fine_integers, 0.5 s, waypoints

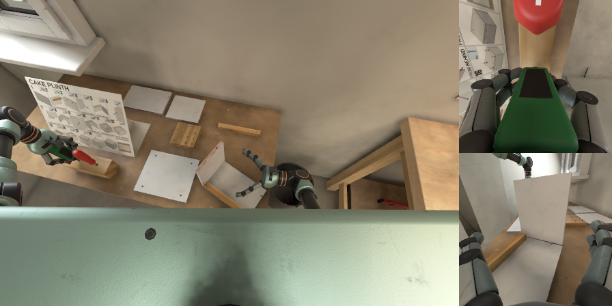R 367 -40 112, 16 99 0, 99 -16 0, 126, tips 0 -90 136, 12 89 137, -12 89 137. L 425 651 137, 1 -2 -100, -98 22 -1, 35, tips 0 26 145, 12 -27 146, -12 -26 146. Base. Camera 113 1 830, 42 0 -91, 1 -100 0
36651,-3994,11167,-13221,-11316,-13259,12610,0,-9044,13563,1152,8917,13705,-1152,8893,13701,42497,65069,13666,19661,-24488,309,3496,0,2563,14463,1152,-2664,14560,-1151,-2621,14606,0,0,0

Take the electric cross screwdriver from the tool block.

36679,-3946,11154,-13207,-11293,-13265,12610,0,-9043,13575,1151,8909,13714,-1152,8935,13637,42535,65016,13391,19655,-24490,376,2032,0,-1704,11977,1152,534,13264,-1152,974,13012,2,1,-1
